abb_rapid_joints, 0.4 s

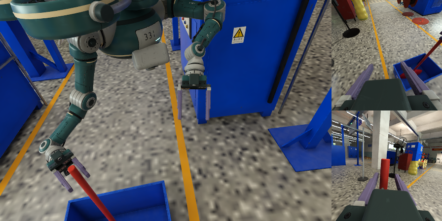R joints -10 13 78 58 111 -85 -111, 228 -476 732, 100 -1 9, -1 -100 -1, 47. L joints 89 18 -109 101 40 -31 59, 400 -106 812, 43 -65 -62, -83 -56 1, 80. Torso joints 419. Camera 656 -485 1251, -53 53 -66, 75 65 -9
T_ROB_R: MoveAbsJ [-10.5,12.6,78.3,58.4,111.1,-84.7,-110.9], vmax, fine, tool0;
T_ROB_R: g_MoveTo 47.2;
T_ROB_L: MoveAbsJ [89.0,17.6,-109.0,101.0,40.2,-31.2,59.2], vmax, fine, tool0;
T_ROB_L: g_MoveTo 80.0;
Set_torso [419.0];

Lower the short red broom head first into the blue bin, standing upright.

T_ROB_R: MoveAbsJ [-18.2,14.9,83.6,49.2,115.3,-94.7,-115.5], vmax, fine, tool0;
T_ROB_R: g_MoveTo 80.0;
